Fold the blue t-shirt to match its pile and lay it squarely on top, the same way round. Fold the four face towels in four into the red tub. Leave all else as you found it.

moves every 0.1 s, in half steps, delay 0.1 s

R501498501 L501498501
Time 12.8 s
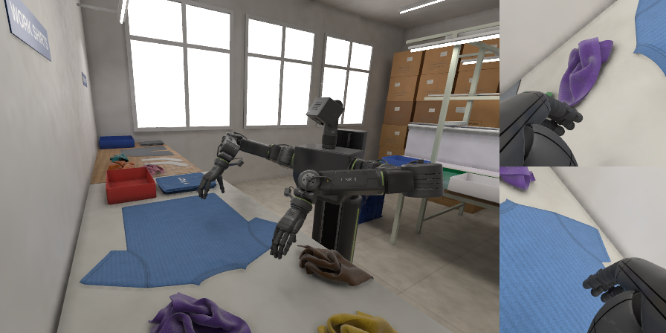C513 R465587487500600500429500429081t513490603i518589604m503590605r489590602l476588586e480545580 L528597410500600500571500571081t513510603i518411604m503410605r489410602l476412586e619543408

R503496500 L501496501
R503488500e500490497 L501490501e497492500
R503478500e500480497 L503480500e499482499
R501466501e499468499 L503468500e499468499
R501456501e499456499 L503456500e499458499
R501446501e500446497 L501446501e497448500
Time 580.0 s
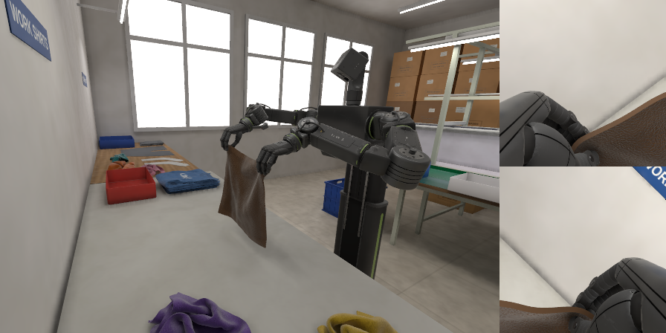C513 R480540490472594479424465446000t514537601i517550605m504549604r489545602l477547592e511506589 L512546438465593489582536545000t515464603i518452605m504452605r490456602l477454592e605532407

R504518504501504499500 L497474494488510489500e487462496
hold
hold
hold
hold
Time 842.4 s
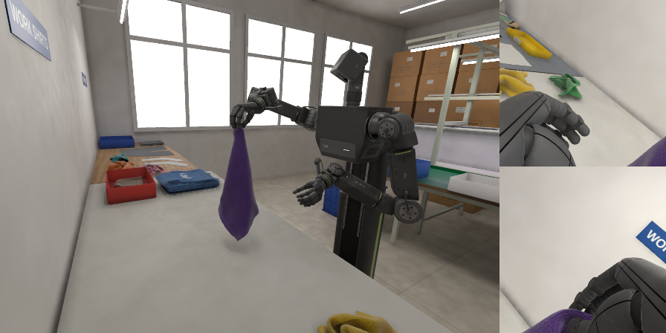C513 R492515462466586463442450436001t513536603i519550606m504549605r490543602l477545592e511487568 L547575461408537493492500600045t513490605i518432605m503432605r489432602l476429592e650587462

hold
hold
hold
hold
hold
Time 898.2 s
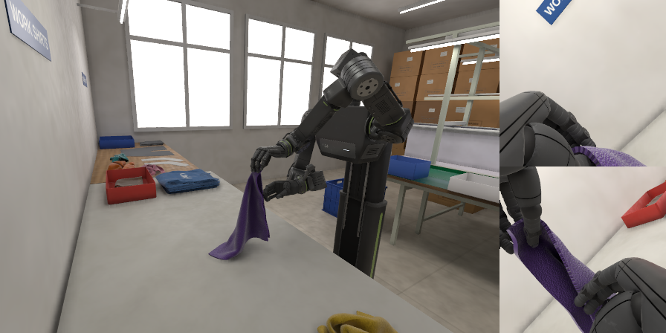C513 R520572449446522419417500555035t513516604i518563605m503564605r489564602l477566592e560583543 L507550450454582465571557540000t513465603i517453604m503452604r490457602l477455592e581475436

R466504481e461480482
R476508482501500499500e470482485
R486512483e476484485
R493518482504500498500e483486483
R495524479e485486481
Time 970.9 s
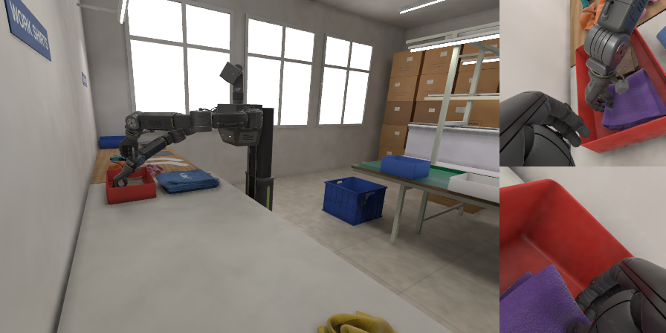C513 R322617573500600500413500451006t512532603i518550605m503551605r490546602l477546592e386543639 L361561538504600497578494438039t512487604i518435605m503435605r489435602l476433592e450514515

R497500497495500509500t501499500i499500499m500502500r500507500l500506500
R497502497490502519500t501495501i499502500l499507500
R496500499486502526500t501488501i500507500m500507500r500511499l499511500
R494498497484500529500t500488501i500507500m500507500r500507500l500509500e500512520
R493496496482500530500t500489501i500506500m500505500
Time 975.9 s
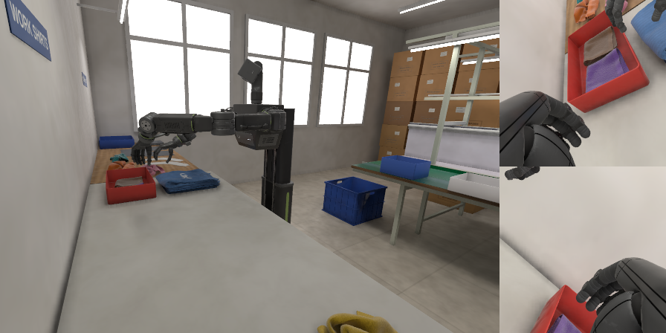C513 R389570565470594483418465454045t512511604i518568605m503568605r489569602l477571591e420530656 L392561507505600497578494438039t512487604i518435605m503435605r489435602l476433592e483514481

B482568500
B481570500
B481571500
B480572500
B480574500
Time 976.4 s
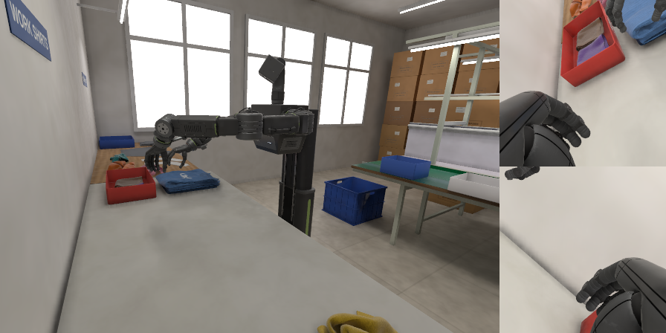C513 R415570538470594483418465454045t512511604i518568605m503568605r489569602l477571591e446530629 L418561480504600497578494438039t512487604i518435605m503435605r489435602l476433592e509514454

B480575500
B480575500
B480574500
B480573501
B481571501
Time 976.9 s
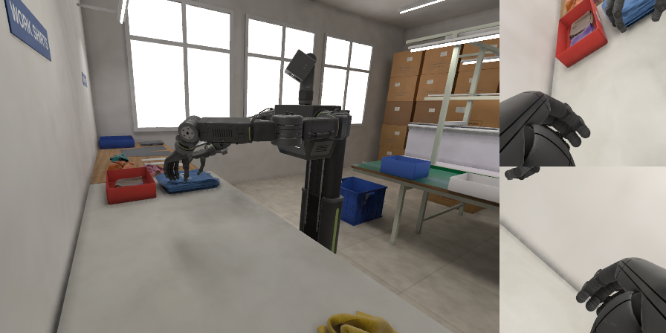C513 R446570506470594483418465454045t512511604i518568605m503568605r489569602l477571591e474530601 L449561449504600497578494438039t512487604i518435605m503435605r489435602l476433592e538514426

B481569500
B482567500
B482565500
B483561500
B484557500
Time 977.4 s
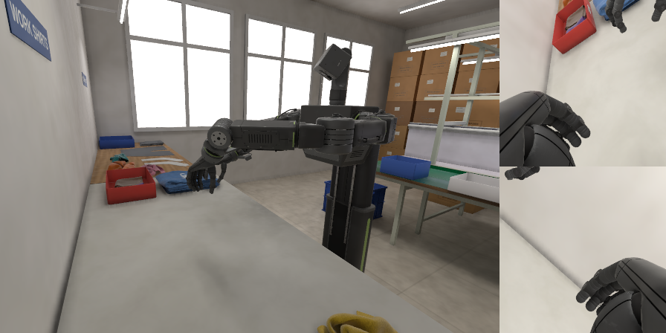C513 R471570481470594483418465454045t512511604i518568605m503568605r489569602l477571591e499530575 L474561423504600497578495438039t512487604i518435605m503435605r489435602l476433592e563514400

B486553500
B487550500
B488545500
B489539500
B491534500
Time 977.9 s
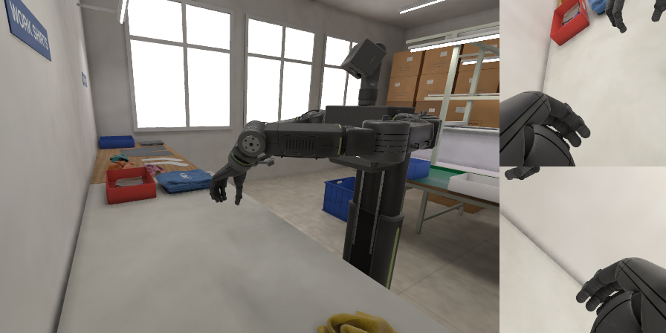C513 R488570464470594483418465454045t512511604i518568605m503568605r489569602l477571591e517530557 L491561406504600497578495438039t512487604i518435605m503435605r489435602l476433592e581514382

L502498504 B493529500
B494523500
B495517500
B497511500
B499505500
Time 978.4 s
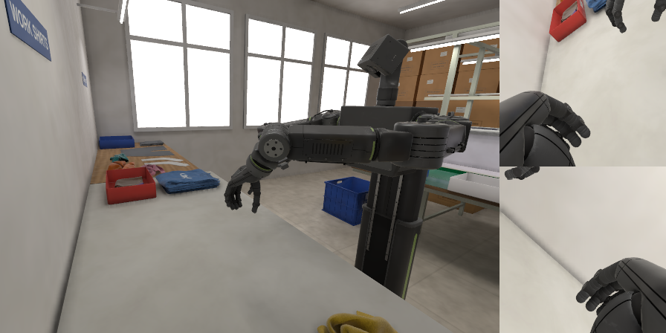C513 R497570454470594483418465454045t512511604i518568605m503568605r489569602l477571591e526530549 L501561397504600497578495438039t512487604i518435605m503435605r489435602l476433592e589514374

B500506502
B500515507
B500529512
B499542517
B499553521
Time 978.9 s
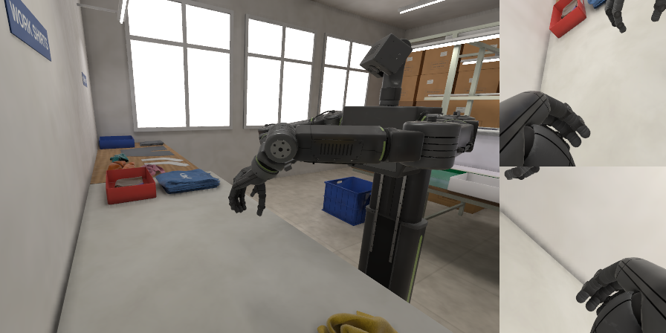C513 R503571442471594481420465452045t512511604i518568605m503568605r489569602l477571591e529530535 L508561384505600496580494440039t512487604i518435605m503435605r489435602l476433592e598514363

B499560524
B499564525
B499565526
B499564526
B499559524
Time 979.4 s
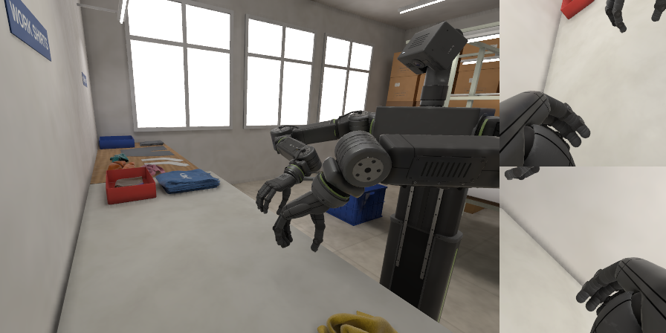C513 R525570401472594479424465444045t512511604i518568605m503568605r489569602l477571591e542530499 L535561344505600497585494448039t512487604i518435605m503435605r489435602l476433592e626514332

B499551521
B500541517
B500530512
B500517506
hold
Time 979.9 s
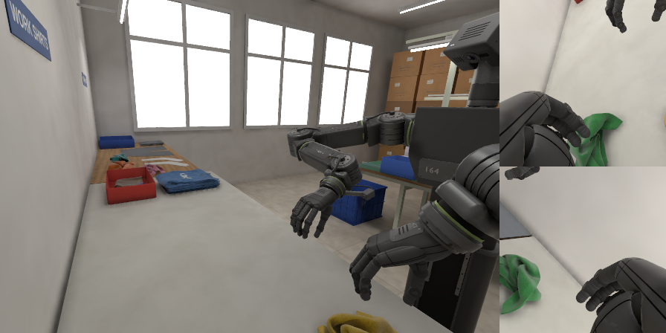C513 R540570378473594478428465440045t512511604i518568605m503568605r489569602l477571591e551530477 L553561322505600498588495452039t512487604i518435605m503435605r489435602l476433592e644514315

hold
hold
hold
hold
hold
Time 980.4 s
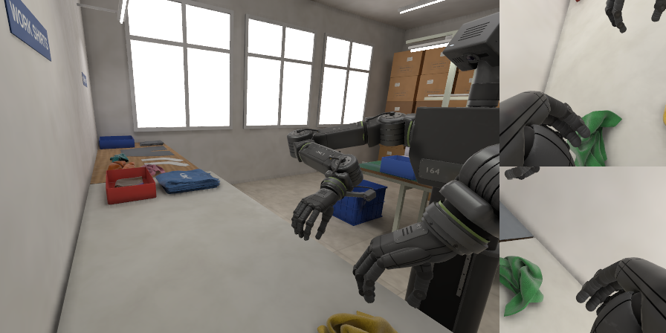C513 R539570379473594478428465440045t512511604i518568605m503568605r489569602l477571591e551530477 L553561323505600497588494452039t512487604i518435605m503435605r489435602l476433592e644514316

hold
hold
hold
R518514501503494497500 L516520504501502501500
R537530499507486496500l500499500 L530540504502504504500m500499500r500499500l500499500
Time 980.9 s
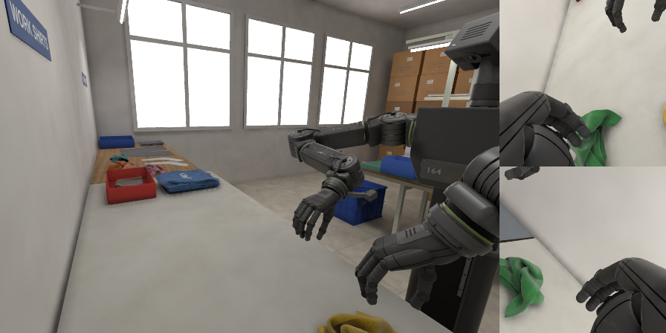C513 R540571379474594478428466440045t512511604i518568605m503568605r489569602l477571591e551530477 L553561323505600497588495452039t512487604i518435605m503435605r489435602l476433592e644514315

R552544497508480494500 L541558503503506506500
R555548497508478494500 L545564505503506506500
R557550499510478493500 L544564506503508506500
R555550500510480493500t500501500i500499500r500499500 L544566506504508504500
R557550499510478493500m500499500 L544566506504508504500
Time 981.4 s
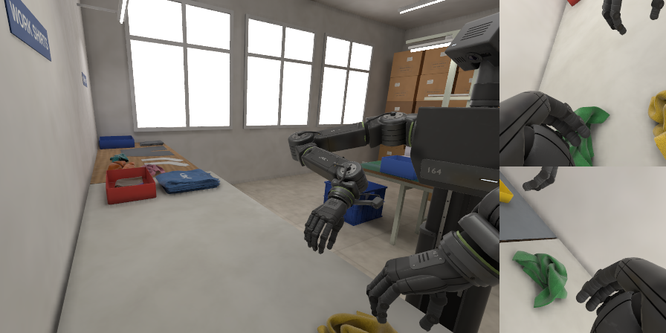C513 R549579379480596480435472429045t512511604i518568605m503568605r489569602l477570591e552533476 L560573324501600499586498449040t512487604i518435605m503434605r489434602l476433592e653521310

R555550497510478493500 L544564506504506504500
R555550497510478493500 L544564506503506506500
R555550497510478493500e501514484 L545564508503506506500t500501500i500499500m500499500l501499500
R557550499510478493500e500512483 L545566508503508506500
R555548500510480493500 L544564506503508506500
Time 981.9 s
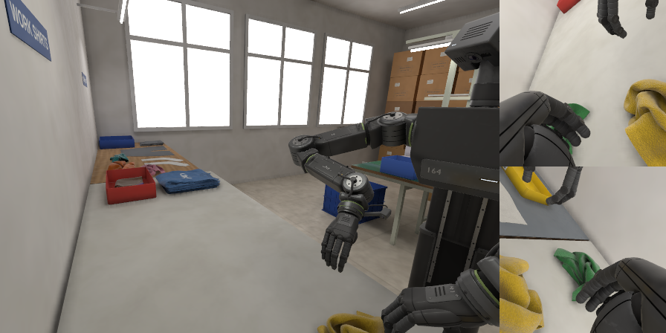C513 R560590378488598485446480418044t512511604i518567605m503567605r489568602l477570591e552537474 L568586325498600501583503445040t512487604i518434605m503434605r489434602l477432592e661529308

R555550500510480493500 L544566506504508504500
R554550499510480493500r500499500l500499500 L543564508504506504500r500499500
R554550499510478493500m500499500 L543566508504506504500
R554548499507478493500 L541562506503506506500
R538534501506484494500 L530544504
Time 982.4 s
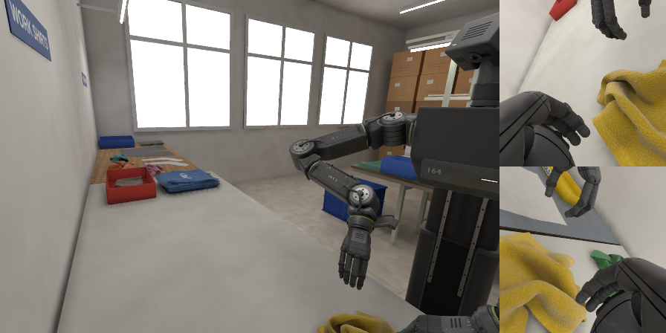C513 R573602378495599491459489410043t512511604i518567605m503567605r489567603l477569591e553541470 L577601326494600505580507440041t512488604i518434605m503433605r489433602l477431592e668537307

hold
hold
hold
hold
hold
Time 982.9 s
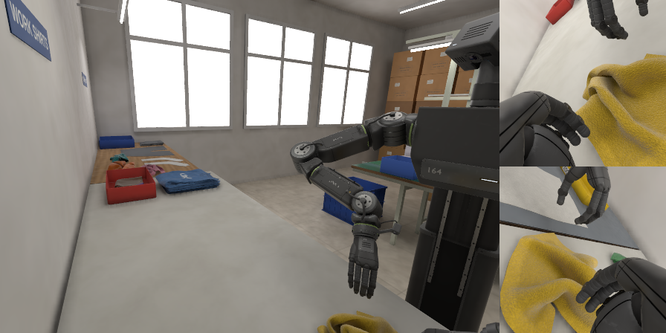C513 R575604378497600492462491408043t512511604i518567605m503566605r489567603l477569591e553542469 L579604326493600505579508439041t512488604i518434605m503433605r489433602l477431592e669539307

R503498500
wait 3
R503510491492496503500r500499500l500499500 L495502509500502500500m500501500r500501500
R505520480483492506500t501505500i500497500m500499500l500498500 L489506514t500499500l500501500
R507530473479490508500t500502500i500498500 L485510519500504500500t501495500i500502501m500502500
R505534472476488508500t500506500i500497500m500498500r500498500 L486512517t500498500i500502500r500502500l500502500
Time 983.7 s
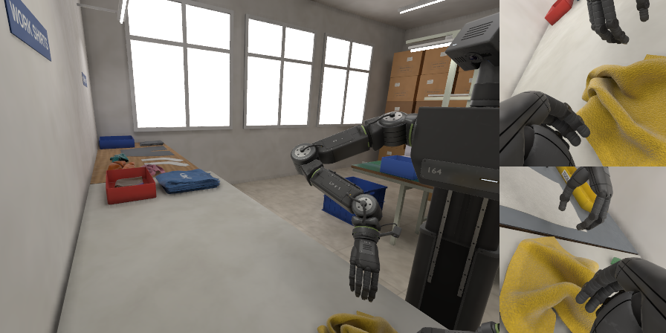C513 R575606375495599485465484408039t513514604i518565605m503566605r489566603l477567591e554545469 L578605328493600505578508439040t512487604i518434605m503434605r489434602l477432592e668539308

R507534476475488509500t500500501i500499500 L488514516499504499500t501495500i500503500m500502500
R505534480475488509500t500505500i500497500l500499500 L490516513t500501500i500501500m500501500l500502500
R504532487475488509500t500499500i500499500m500499500e521536512 L493516510t500501500
R504534493476488508500e523534514 L496518507499502499500
R504534498483490506500e520530511 L497520506499504499500
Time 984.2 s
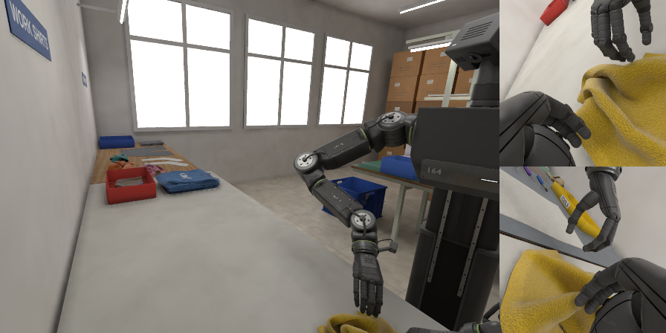C513 R576614370491594466475465409036t513516604i518563605m503564605r489565603l477566591e559552471 L575609330495600504577507437037t513485604i518436605m504436605r489435602l477434592e664541310

R504536498e517526505 L500522503497504497500
R503534500496496502500e514520500 L500524503496504496500
R503528500 L501526501496502496500
R504518504504498498500 L501524501496502496500
R503510508510500498500 L501522501
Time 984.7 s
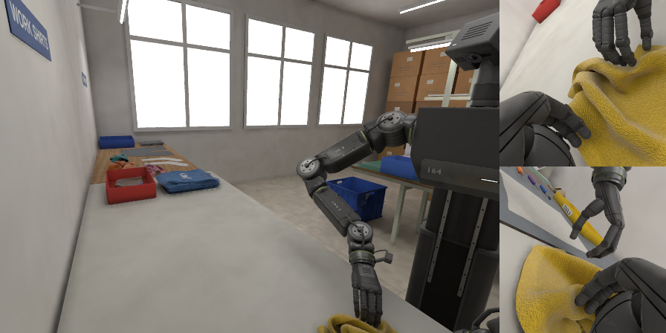C513 R576620370492593464478463410036t512515604i518563605m503564605r489565603l477566591e562556471 L575614330497600502576504435037t512485604i518436605m504436605r489435602l477434592e661543312

R503504514514500497500 L502520504497500497500
R505504518515500495500 L501520501497500497500
R506502520515500495500 L501518501496500496500
R506504520517500497500t500497501 L501518501
R506502514520500497500t500496501 L501516501
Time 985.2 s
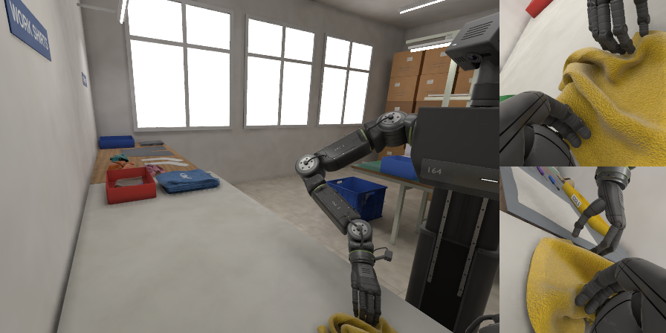C513 R577621373494596474477473406034t513517604i518563605m503564605r489565603l477566591e559553470 L575618331500600500576501435037t512485604i518436605m504436605r489435602l477434592e659545314

R504504510524500495500 L501516501
R503504506527498492500t500495501 L501516501
R502506504528500494500 L503516500
R500508503528500494500t500495500 L503514500
R501508501528500494500 L501512501
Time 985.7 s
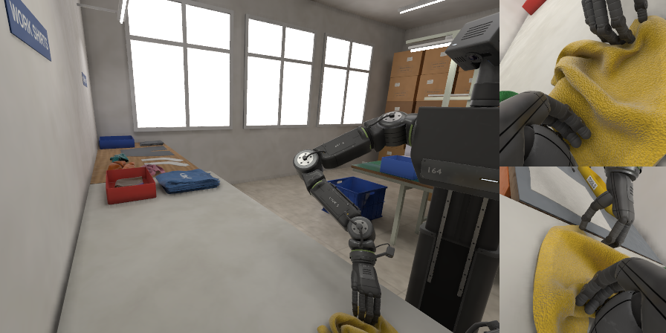C513 R578621375498600491477491403036t513516605i518564605m503564605r489565603l477566591e555548464 L575621330500600500576500435037t512485604i518436605m504436605r489435602l477434592e659547315

L501508501
Rt500497500
Rt500501500m500500501r500498500l500498501 Lt500499500
Rt501509499i500496499m500499500r500495500l500495501
Rt501517497i500492499m500497500
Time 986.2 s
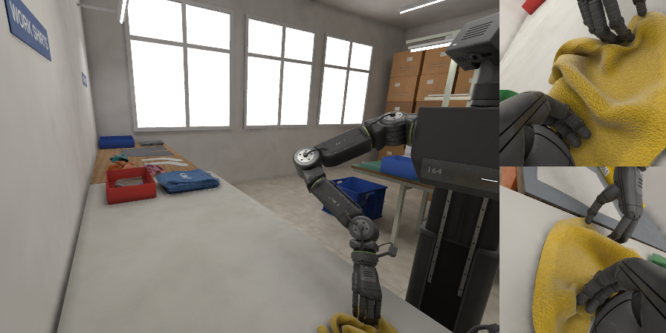C513 R578621375500600499477498403038t513514604i518564605m503565605r489563603l477565592e554545460 L575622330500600500576500435037t512485604i518436605m504436605r489435602l477434592e658547316

Rt501521495i500489498m501495499
Rt501513497i500491499r500497500l500497500 Li499501500
Rt499489502i500504501m500502502r500504500l500504500
Ri500508502
Rt499485503i500509501m500505503
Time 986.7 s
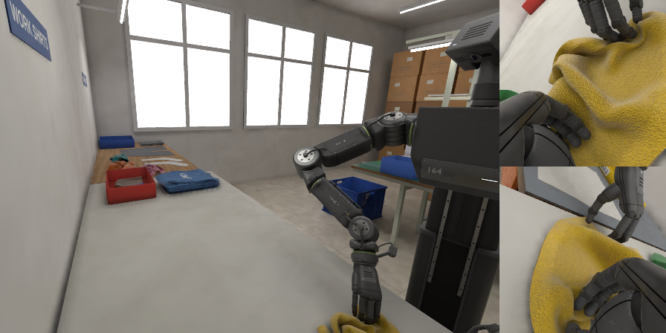C513 R578622376500600499477499403026t513522604i518559605m503561604r489562603l477564592e554545460 L575622331500600500576500435037t512485604i517437605m504436605r489435602l477434592e658547316

Ri500508501m500505503
R500508500i500508500m500505502
Rm500505502
Ri500507500m500505502 Lt501499501
Ri500506501 Li501500500
R500506497t500496500i500509500m500510502r500504500l500504500
R500506494500500500500t500499500i500506501m500508503r500501500l500501500e498498490 L501504501t501499500m499500500
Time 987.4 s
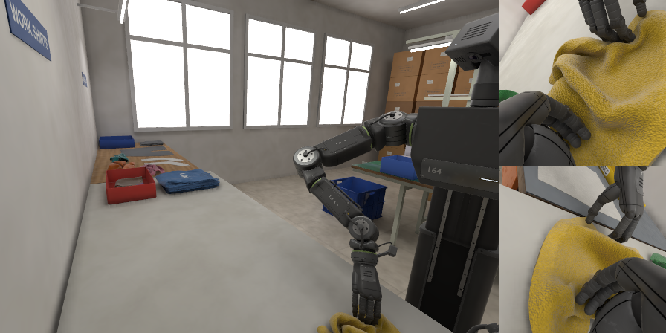C513 R578621376500600499477499403038t513515605i518567605m503563605r489565603l477566592e554545460 L575622331500600500576500435036t513485605i518437605m503436605r489435602l477434592e658547316

R498506493t500494500i500510500m500514502r500506500l500506499
R498506490t500499500i499505500m500511502r500502500l500503500
R497506489500500500500t500493500i499508499m501516501r500506500l500506500
R497506489t500497500i499504499r500502500l500505500 Li500499499
R497506489t500492500i499507499m501516500r500507500l501502500
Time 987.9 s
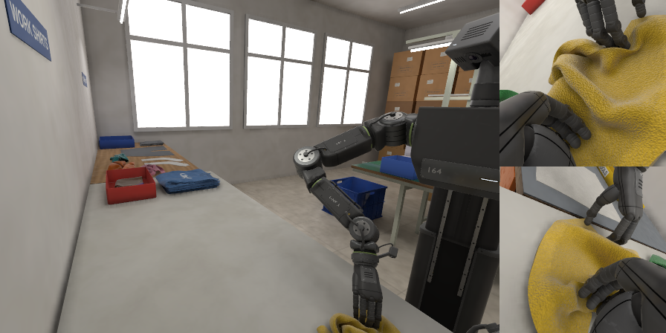C513 R577621374499600498477498403055t512509605i518578605m504574605r489571603l477574592e554545459 L575622331500600500576500435036t513485605i518437605m503436605r489435602l477434592e658547316

R500506489t500495500i500503500r500503500l500503499 Lt501498499m501500500
R500506489t500493500i500505500m500515500r500507499l500505498
R500504489t500494500i500503500m500511500r500504499
R498504490t500492500i499505500m500514499r500508500l500507497 Li500500501
R498504490i499504500m500509499r500505500l500504498
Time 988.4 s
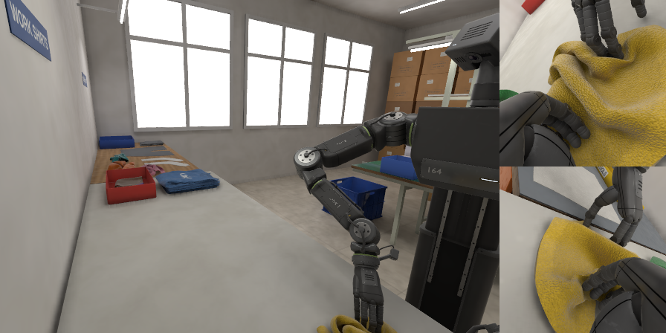C513 R577622371499600498477498403079t512498605i518589604m504590605r489580602l477580590e554545457 L575622330500600500576500435035t513484604i518436605m504437605r489435602l477434592e658547316

R498504490t500493499i499504499m500512498r500509500l500506497 Lt500500501m500500501
R498504487t500496500m500507499r500505500l499504498
Rt500495499i500501499m500507499r500506500l499506497
Rm500503499l499506497 Lt500501500
R501498499494500500500m500501500 Lm500499500
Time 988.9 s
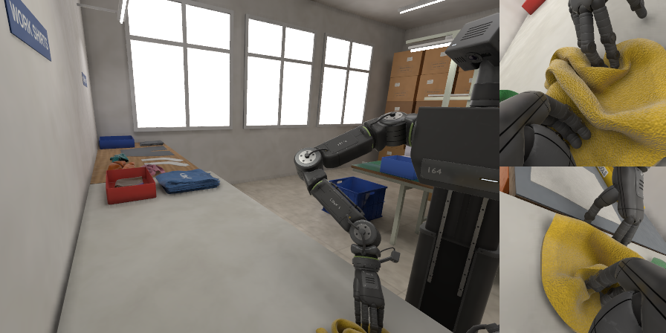C513 R576622370499600498477498403081t512492604i517590604m503598603r489588602l477585588e554545455 L575622331500600500576500435035t513484605i518437605m504437605r489435602l477434592e658547316

R501494501483500503500t500501500i501500500m500496501r500499500l500501499
R502490507472500506500i501499500m500494501
R503486508465500508500t500502501i501500500m500495502r500499500l500501500 Li499499501
R505488513468500508500t500503501i500496501m500491501r500496500l500499501 Lt499501500
R503492514475500506500t500504501i500496500r500496500
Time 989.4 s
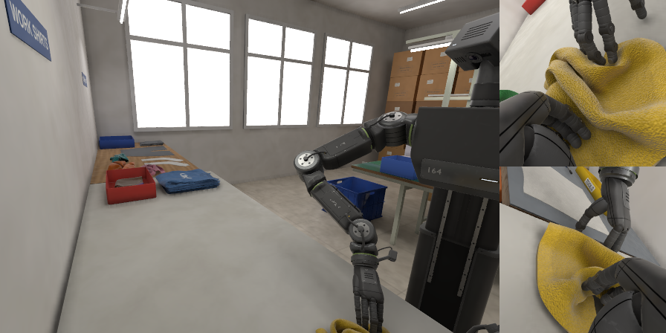C513 R576620370496598481477481405081t512493604i518586605m503591605r489587602l477587586e556550464 L575622331500600500576500435035t513484604i517437606m504437605r489435602l477434592e658547316

R503496514485500505500t500506500i500497500m500494500r500495500 Lt499502500i500499500m499498501
R503498514489500503500i500500499m500494500r500495500l500497502
R505500513t500503499i500497498m500495500r500495500l500496502
R505502513493500502500t500504500i500496498m500494500r500495500l500496502 Lm500499500
R504502510t500506500i500506498m500495500r500495500l500493503 Li500499499
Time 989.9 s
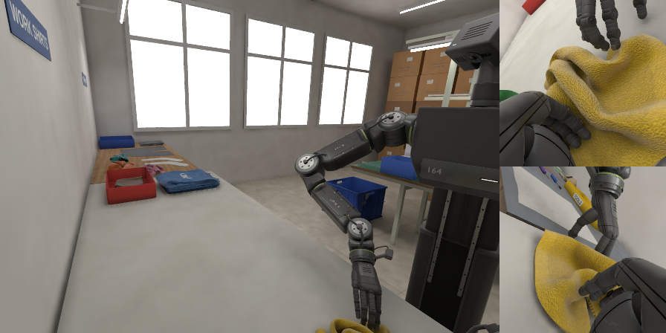C513 R577620373493596472478472407065t512501604i517576606m503580605r489578602l477581589e559553470 L575622331500600500576500435036t512485604i517437606m503436605r489435602l477434592e658547316

R504502510t500506500i500511498m500494500r500495500l500496502 Lt500501500
R504502510t500505500i500510499m500494500r500495500l500493502
R504502510503500500500t500505500m500494500r500495500l500495501 Li501499500
R503504508507500498500t500505500m500494500r500495500l500494501
R503506508511500497500t500505500m500495500r500495500l500495500e487484485 Lm501499500
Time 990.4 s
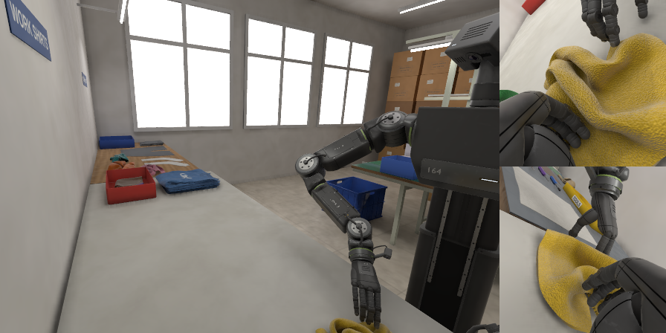C513 R578620375494596473478472407059t512508604i518587605m503572605r489571602l477572592e559553472 L575622331500600500576500435037t512485604i518436605m503436605r489435602l477434592e658547316

R503506506518500495500t500504500m500495500r500495500l500495500
R502506504524500495500t500504500m500495500r500495500l500496500
R501504501528500494500t500504500m500495500r500496500l500497500 Li500500501
R500504497530500492500m500496500 Lm500499501
R500504497528500494500i500495501m500499500r500504500l500504500
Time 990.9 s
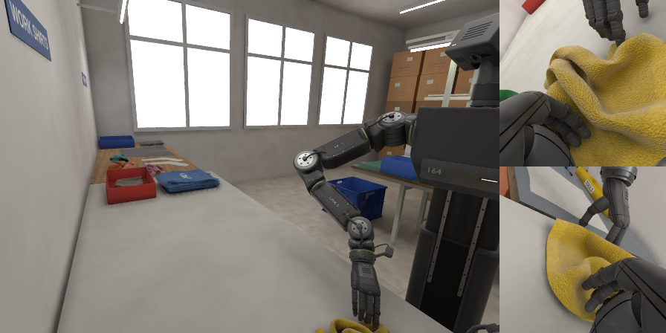C513 R578622376497599488477488403050t512514604i518587605m504565605r489565602l477566592e556548465 L575622331500600500576500435037t513485604i518436606m504436605r489435602l477434592e658547316

R500504497524500495500t501509499i500490502m500498500
R501502499517500497500t500501500i500493500m500499500r500499500l500499500 Li499500500
R501500499510500498500i500491500
Ri500491499
Ri500488500
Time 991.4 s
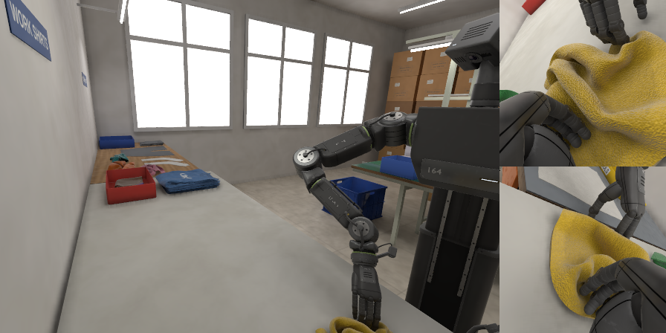C513 R578622376500600500477500403041t512515604i518575605m503563605r489564602l477566592e554545460 L575622331499600500576500435037t513485604i517436606m504436605r489435602l477434592e658547316

Ri500488500 Lt500500501m499499501
Rt500506499i500498500m500499500r500499500l500498500
Rt500499500i500499500m500501500l500501500 Lm499499500
Rt500499500i500495500l500500499
Rt500503500i499496500m500499500r500496500l500497500 Lm500499500
R501498501t501508499i499495500r500497500l500496500 Lt500498499i501501499m501500500r500503500l500503500
R502486504497500500500t501505500m500500501r500499500l500498500 L503504500t501492498i500504499m501502499r500507500l500506500
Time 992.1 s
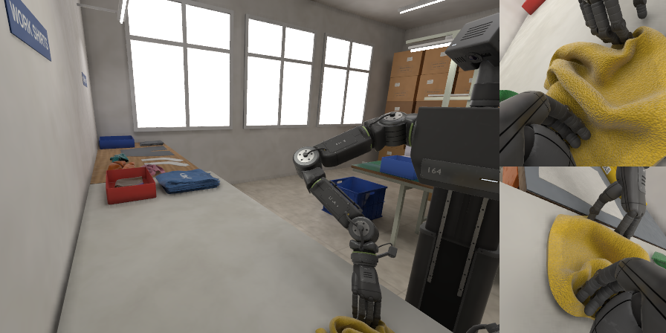C513 R578622376500600500477500403032t513519604i518567605m503561604r490561602l477563592e554545460 L575622331500600500576500435036t512485605i517436605m503436605r489436602l477435592e658547316

R503472508496500502500t500497500i500498500m500503501r500503500l500503500 L504504498t501486497i500508499m500504499
R503460511493500502500t500491501m500505501r500505500l500505500 L506502500t502480495i500510498m500505499l500504500
R503456511493500502500 L507502498t501482495i500510498m500505499
R502458513493500502500t500494500i500501500m500504500r500504500l500503500 Lt501487496i500508498m500505499r500503500l500503500
R503464511492502500500m500502500r500502500 L507500498i500506499m500505500r500504500l500504500
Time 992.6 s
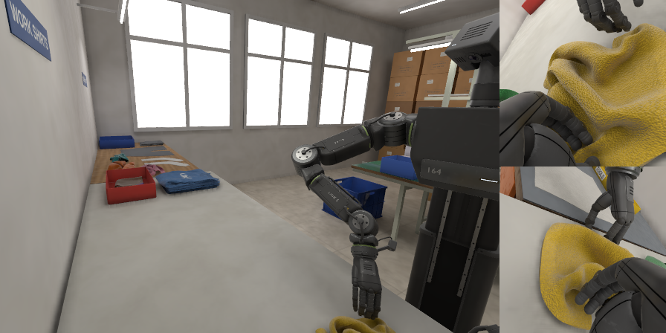C513 R578615377499600496477495403040t513513605i518565605m503565605r489566602l477568592e553543464 L575622330500600500576500435006t514464600i517447603m503443603r489443602l477441592e659547316

R502472513490508499500 L507500498t500496499i500505499m500504500r500504500l500504500
R502478513489514495500i500501500 Lt500495499i500506499m500503500r500503500l500504500
R500482514487518493500 L506500497t500494498i500506499m500503500r500503500l500503500
R500484514487518490500 Lt500493498i500507499m500503500r500503500l500503500
R500484514487520490500e508504530 L506500497m500504499
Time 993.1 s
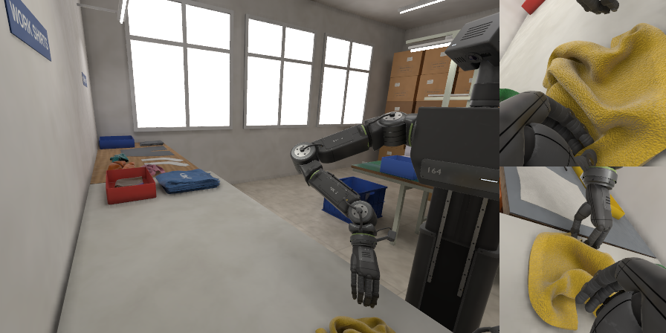C513 R578611379501599489469489405042t513512604i518566605m503567605r489567602l477569592e554543471 L576622330500600500576500435003t514463600i518448604m503446604r489448602l477446592e659547315

R502484513487520490500e508504527 L506500497t500492497i499508498m500504499r500502500l500502500
R502484513487520490500e508504527 Lt500491496i499509497m500504499r500502500l500502500
R502486510487518490500 L506502497m500504499r500502500l500502500
R502490507 Le489478495
R502494504494508497500 L504500501r500501500l500501500e476458491
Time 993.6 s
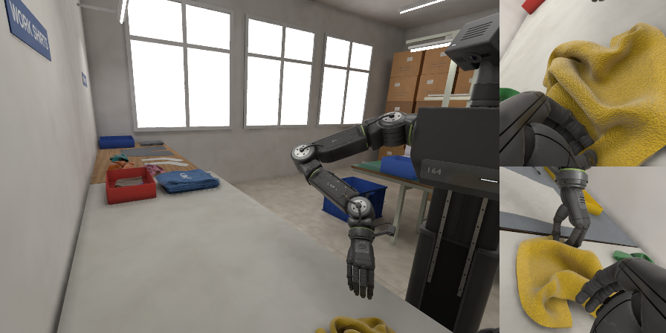C513 R578608382506598479456484412042t513512604i518567605m503567605r489567602l477569592e556544477 L577622329500600500576500435002t514463601i517449604m503448604r489451602l477449592e660547315

L503500500e464442491
Le463442495
Lt501490496i500509497m500504499e462446499
Le459450505
Ll500501500e462456508
